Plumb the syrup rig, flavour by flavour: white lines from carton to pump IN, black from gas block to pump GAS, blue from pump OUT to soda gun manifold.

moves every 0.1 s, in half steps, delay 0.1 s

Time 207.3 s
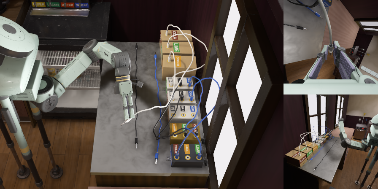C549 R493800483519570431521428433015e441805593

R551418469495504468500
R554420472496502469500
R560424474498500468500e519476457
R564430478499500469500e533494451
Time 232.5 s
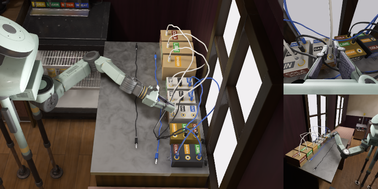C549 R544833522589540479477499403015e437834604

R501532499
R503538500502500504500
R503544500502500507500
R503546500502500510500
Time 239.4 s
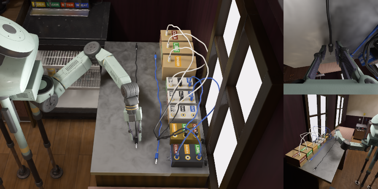C549 R500855491514586451599485501027e441811596

hold
R500500500500500500473
hold
hold
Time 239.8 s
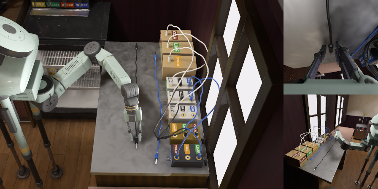C549 R500856491514586452599485501025e441811596

hold
hold
hold
hold
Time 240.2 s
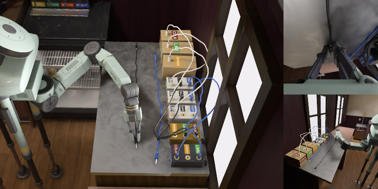C549 R500856491514586451599485501015e441811596

hold
R500496500501500499500
R500490500503502497500
R501478499505506494500
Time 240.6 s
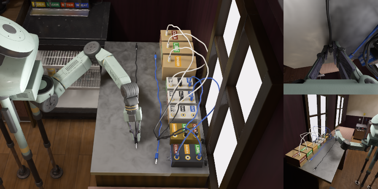C549 R500855491515587452599484501015e441810596

R501472499508510491500
R501468499514514485500
R504466498518518481500
R504466498521520478500e504470479
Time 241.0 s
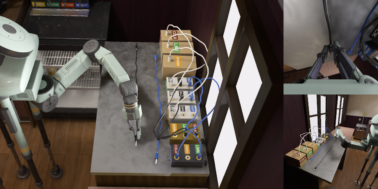C549 R500849491518589458597476491015e441806593

R504466496521522478500e509484481
R504468496519522480500e515498484
R506468497519520480500e517506485
R506468500521520478500e517506485
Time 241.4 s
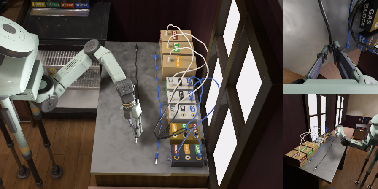C549 R501842490526591468589464471015e443802589

R507468501521520478500e511496486
R510470501519522480500e510498487
R511470502519522480500e512504487
R514472505518520481500e505498491
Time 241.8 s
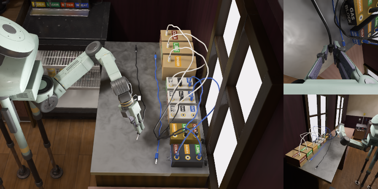C549 R503835491536590476576456452015e446802586

R514472508519520480500e500490494
R517472511519522480500e503500497
R519474512519522480500e507510498
R523476513518522478500e503508500
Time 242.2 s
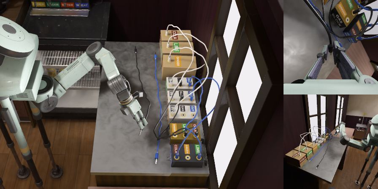C549 R507828493546587482560454434015e447802585

R523478513518522478500
R524480515519522480500
R527482515519522480500
R529486513518522478500
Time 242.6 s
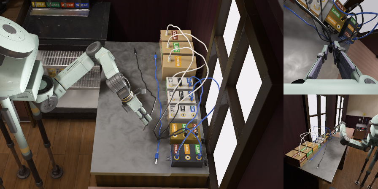C549 R512824496557581485540457419015e447802585

R530488512518522478500
R531492510518522478500
R534494510518522478500
R536498506518522478500
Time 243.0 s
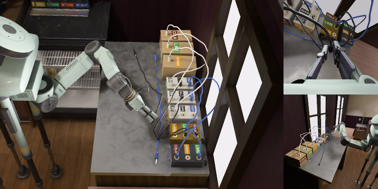C549 R519822498567573485519464409015e445802587

R535500503518522478500
R533504500516522480500
R533506500516522480500
R532508498516522480500
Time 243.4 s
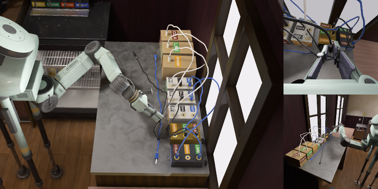C549 R526822499575564482499475403015e444804589

R532510495516522480500
R531510493516522480500
R532510492516522480500
R534514488515520481500
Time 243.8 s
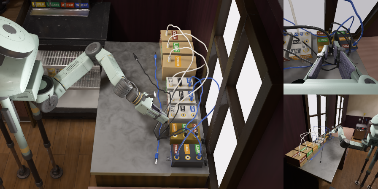C549 R534824498580555477480489403015e444807591

R536520482512518484500
R535522475508512488500
R532522472505508491500
R523520478
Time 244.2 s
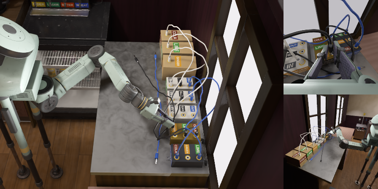C549 R541828493583549472468500405015e447812590

R515514484
R507506493
hold
R500500500
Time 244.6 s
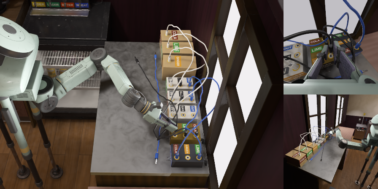C549 R544831490583548471467501406015e450814587

hold
hold
R500506500501500499500
R497512500
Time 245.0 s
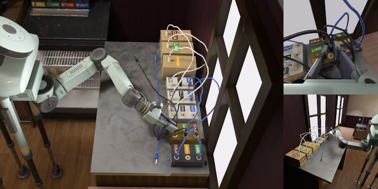C549 R544831490583548471467501406015e450814586

R499516499500500497500
R500520500
R501528501
R500532500501502501500
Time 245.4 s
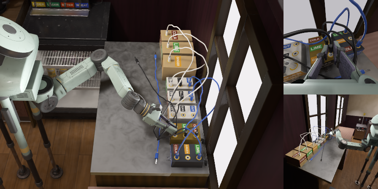C549 R544835490584547471467501406015e451816587

R501536499502500504500
R501542499502500507500
R503546500503500508500
R503542500503500508500
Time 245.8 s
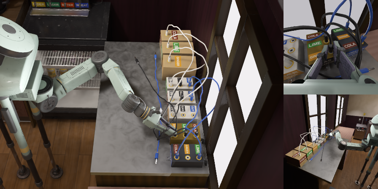C549 R544841490583547471467502406015e451819587

R501534499e503500497
R501528499503500506500e503494494
R501518499
R500510500502500504500
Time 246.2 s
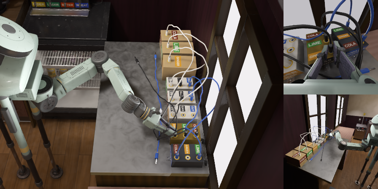C549 R544841490584547471467501406015e451820587

R500508500501500501500
hold
hold
R500506500500500500510
R500504500500500500509
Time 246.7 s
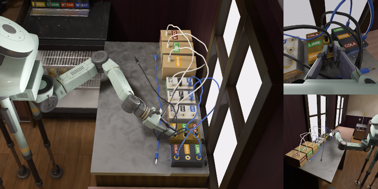C549 R544841490584547471467501406015e451819587

R494500500
R484494502
R466482509
R451468517
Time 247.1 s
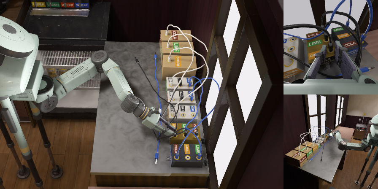C549 R543841490584547471467501406024e451819588

R436460525
R426454529e452466540
R425456536503504503500
R429462546510506507500
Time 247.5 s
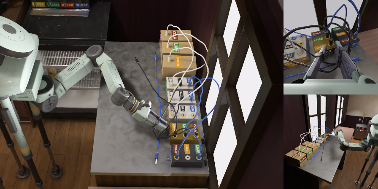C549 R530832496584547471467501406024e443814596

R442474558517508511500
R453482571522510515503
R464492582525512518500
R470498590527514520500
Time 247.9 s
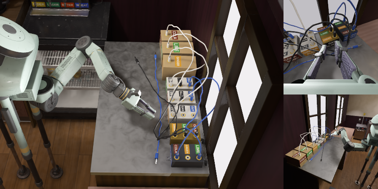C549 R516826508579555473461509408025e428807604

R477502594529514522500
R480504597529514522500
R482508598528514523500
R483508600526514525500
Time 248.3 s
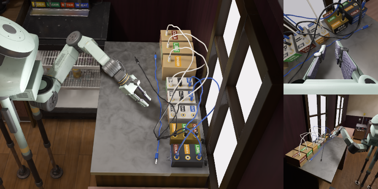C549 R511826528566572478450521416027e416805610

R483510602528514526500
R485510604528512526500
R485512604526512525500
R485514607526512528500
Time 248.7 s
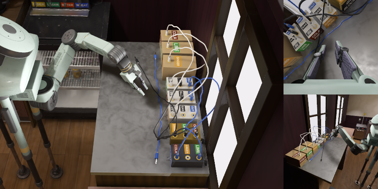C549 R507828550550586488438526427027e410804612

R486514608526512528500
R489514605526512528500
R489514608525512529500
R490516606523514528500
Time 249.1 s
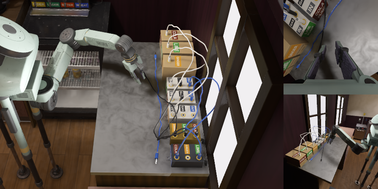C549 R504831573532595501426526438027e408802612

R492518605523514528500
R490518606524512530500
R492518602521512531500
R493520603519514529500
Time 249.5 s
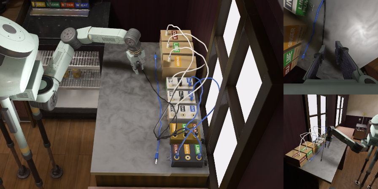C549 R501835596511598515415517450027e411799610

R496524603519514529500
R499526603519514529500
R503526593518514528500
R504526581515512522500
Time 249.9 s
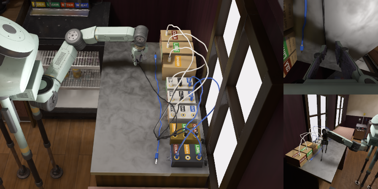C549 R500840618492596527408503461027e417800608

R505522559512508517500
R504514537507506510500
R503508517504504504500
R502502504
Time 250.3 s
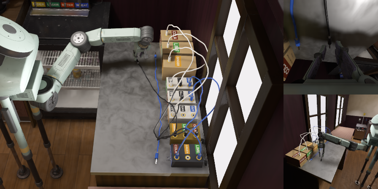C549 R501844631481592535406493467027e423802606

hold
hold
R500510500500498500500
R500520500
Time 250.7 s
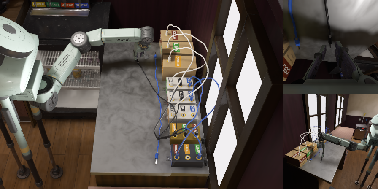C549 R501845632481591536406493467027e423802606

R500532500501496501500
R500540500
R501540499500496500500
R500530500
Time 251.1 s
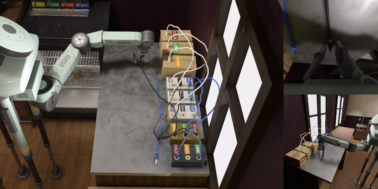C549 R501852632480591536407493465027e423805607

R500518500
R500510500
hold
hold
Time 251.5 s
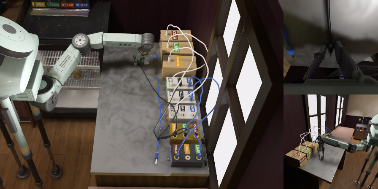C549 R501855632479591536407493464027e423807607

R500502500500500500473
hold
hold
hold
hold
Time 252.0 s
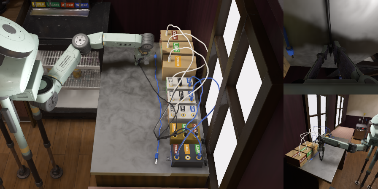C549 R501856632479591536407493464016e423807607

hold
hold
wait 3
R500496500
R501486499500500497500
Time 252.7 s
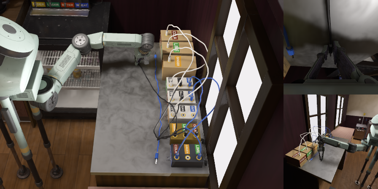C549 R501856632479591536407493464015e423807607

R501470493498498490500
R501458484495496482500
R502446477494494475500
R505440472491494469500
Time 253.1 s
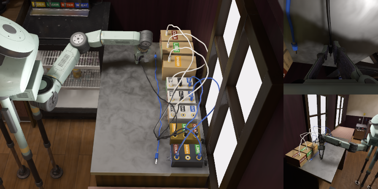C549 R501850630486593534407499463015e420804608

R505438466488492466500e455488515
R505438463488492466500
R506440459488492466500
R506438453488492466500
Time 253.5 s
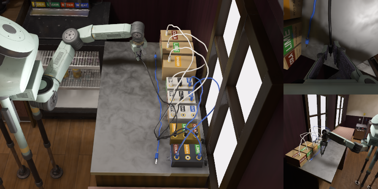C549 R502837623507596527412518457015e410800611

R506440453486492468500
R506438450485492466500
R504438449485490466500
R504438446485490466500
